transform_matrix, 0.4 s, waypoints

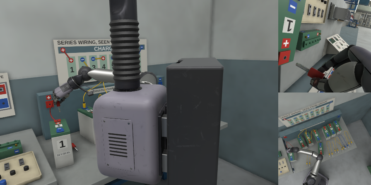R 547 -322 260, 68 -26 -69, 31 95 -5, 5, tips 14 26 104, 13 49 105, 5 38 53, -8 36 46. Base. Camera -119 422 503, 31 -92 -22, -95 -31 -4
matrix: -0.664 0.314 0.678 0.547 0.181 0.948 -0.261 -0.322 -0.725 -0.051 -0.687 0.260; gripper: 0.005; thumb: 0.014 0.026 0.104; index: 0.013 0.049 0.105; middle: 0.005 0.038 0.053; ring: -0.008 0.036 0.046
base: 0.000 0.000 0.000

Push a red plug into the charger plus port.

matrix: -0.641 0.120 0.758 0.519 -0.136 0.954 -0.266 -0.340 -0.755 -0.274 -0.596 0.339; gripper: 0.000; thumb: 0.013 0.036 0.101; index: 0.015 0.038 0.101; ring: -0.008 0.036 0.047
